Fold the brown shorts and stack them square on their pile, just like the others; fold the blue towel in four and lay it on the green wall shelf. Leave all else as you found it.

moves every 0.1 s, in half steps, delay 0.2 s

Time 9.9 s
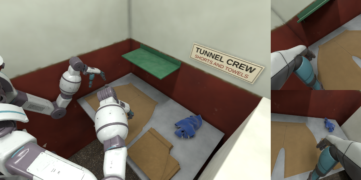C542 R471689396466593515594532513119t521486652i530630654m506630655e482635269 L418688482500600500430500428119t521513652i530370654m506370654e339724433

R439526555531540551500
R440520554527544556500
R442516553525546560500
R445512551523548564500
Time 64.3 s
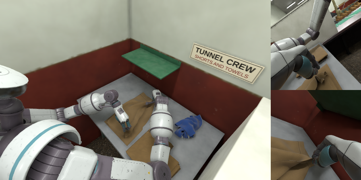C542 R542719460502594534504466594000t523550654i532567656m506562655e526693305 L482715385517597480437526573000t517446651i532436655m505435655e358714409

Lm501502499
hold
hold
hold
hold
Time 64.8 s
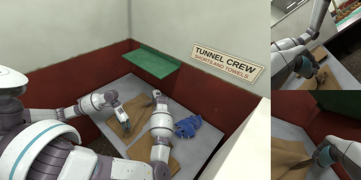C542 R542719460502594534504466594000t523550654i532567656m506562655e526693305 L482715385517597480437526573000t517446651i531436655m505435655e358714409

Lm500502499
hold
hold
hold
Lt500500499
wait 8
Li500502499
hold
hold
hold
R502498503 L499500506499498498500i500501500m500501500
R503496505 L499500513498496497500t500507501i501495501m500495500
R505496507 L497500517498494497500t500520502i500482502m499485501
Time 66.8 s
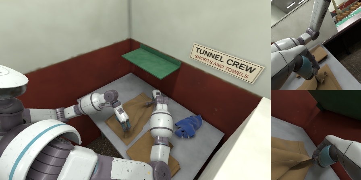C542 R542719460502594534504466594000t523550654i532567656m506562655e526693305 L482715385517597480437526573000t517447651i531437654m505435655e358714409

R506498505 L498500518497494495500t500523502i500478501m499474500
R507498507 L497500520495492493500t500525501i499479500m500478500
R507498507503500500500 L498500521494492495500t501516500i499485499m501486499
R506498508 L498502521494490495500t502509500i499491499m501494499
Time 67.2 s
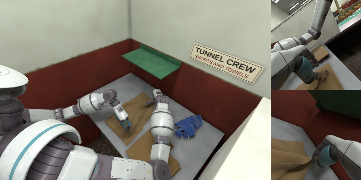C542 R544718461502594534504466594000t523550654i532567656m506562655e526693306 L481714388521596479435530570028t517466653i532419656m504416655e355715408

R509500509 L499502523495490493500t502503500
R509502509502500499500 L499504523495490493500e477504502
R507502510 L499504523495490493500t501500500e474498511
R506504508 L499504523495490493500e472496512
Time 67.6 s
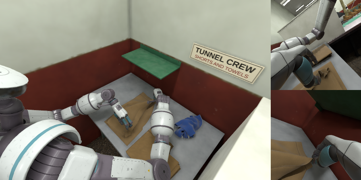C542 R545718463501594535504465593000t523550654i532567656m506562655e526693308 L481715393526594477432535564051t519478653i530407655m505407654e352717407

R506504508 L501506522495490493500t501499500e475498506
R506508508503500500500 L501506522494490495500e479502498
R503508508 L500508517494492495500t502499501i499500500e484508491
R503510508 L501508516495492493500e488510489
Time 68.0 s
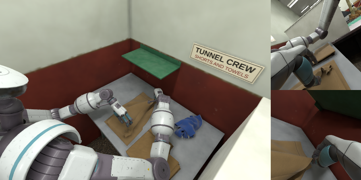C542 R546719465502593536504464593000t523550654i532567656m506562655e526693310 L482716398532592475429540558050t520478653i530407655m505406654e346716409

R505508507 L503506515495492493500
R503506505 L502504513497494495500
R502506503502500499500 L500506510498494497500
hold
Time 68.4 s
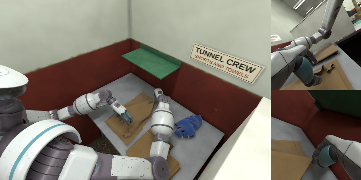C542 R547720466501593537504463593000t523550654i532567656m506562655e525693311 L482717401537589473428545552050t522477653i530407655m505406654e343718407

L501502502
hold
hold
hold
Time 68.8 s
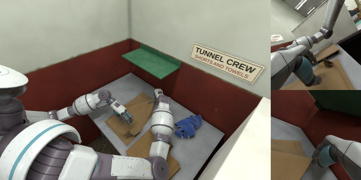C542 R547721466502593538504462593000t523550654i532567656m506562655e525694311 L482717402538589474427547550050t522477653i529407655m505406654e342719406

hold
hold
hold
hold
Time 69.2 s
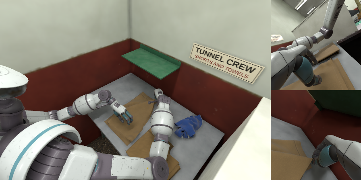C542 R547721466502593538504462593000t523550654i532567656m506562655e525694311 L482717402538589474427546550050t522477653i529407655m505406654e343719406

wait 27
R499506498
R496510498
R494514495
R494514495
R494516495
R494516495
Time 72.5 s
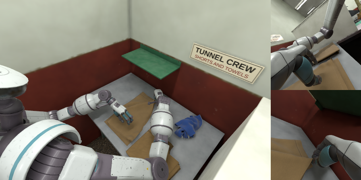C542 R547723466502593538504462593000t523550654i532567656m506562655e524694310 L482717402538589474427546550050t522477653i529407655m505406654e343719406

R494514495
R494512495
hold
hold
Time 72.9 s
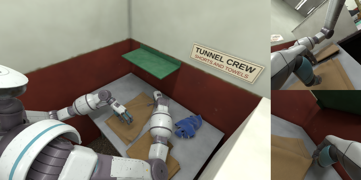C542 R545726465502593538504462593000t523550654i532567656m506562655e524696309 L482717402538589474427546550050t522477653i529407655m505406654e343719406

hold
hold
Rt502529488i497481492 L498498501500498500500t500502500i500498500m500499500
Rt500513495i497494497m500503499 L498494501500494500500t500505500i500495500m500495500
R500498500t499482501i498515501m499524502 L498490501500492500500t500509500i500491500m500492500
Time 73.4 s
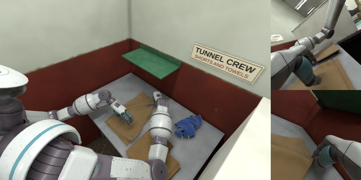C542 R545727464502593538504462593000t523550654i532567656m506562655e523696308 L482717402538589474427546550050t522477653i529407655m505406654e343719406

R500496500t499464500i499533500m500536501 L498490501501492502500t500511500i500490500m500490500
R502496499t501463501i499533500m500541500 L498490504500492503500i500492500
R502496499t500470499i499520499m501524498 L498490504500490503500
Rt500487498i500511498m500510498 L498490504501490502500
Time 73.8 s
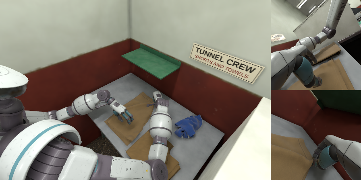C542 R545727464502593538504462593008t521546654i530573656m505575656e523696308 L482716402539589475425546547062t521483653i530401655m505400654e341719406

R500496500 L498490504501490502500
Rt500500499 L496488505501488502500
R502496499 L497488507501488502500
L497488507501488502500
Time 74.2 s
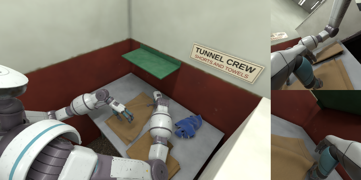C542 R545726464502593538504462593073t522510653i530603655m506606654e524696308 L482714403539589478421545542074t521489653i530395655m505395654e340719406

R502496499 L497488507500488503500
L497490507500486503500
R500496500 L497490510501486502500
L497490510501486502500
